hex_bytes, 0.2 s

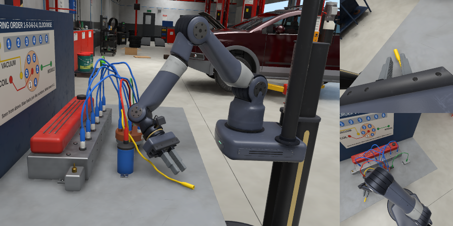R 54 425 881, 61 58 -55, -67 0 -74, 21. Base. Camera 1293, 2 27 96, 100 -6 0

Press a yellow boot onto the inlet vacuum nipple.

80A7FC9088027F2802CE2800800800
